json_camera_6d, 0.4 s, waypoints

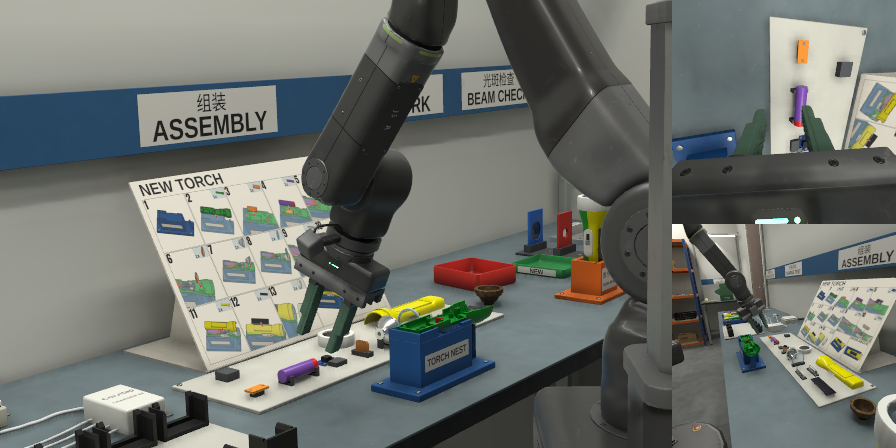R -21 143 1328, -30 89 35, -78 -44 45, 38. Base. Camera 1240, -4 -99 -16
{"arm": {"position": [-0.021, 0.143, 1.328], "rotation": [-0.549, 0.136, -0.824, -0.780, -0.438, 0.447], "gripper": 0.038}, "base": [0.000, 0.000, 0.000]}

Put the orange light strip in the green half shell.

{"arm": {"position": [-0.044, 0.153, 1.325], "rotation": [-0.812, -0.107, -0.574, -0.445, -0.523, 0.727], "gripper": 0.038}, "base": [0.000, 0.000, 0.000]}
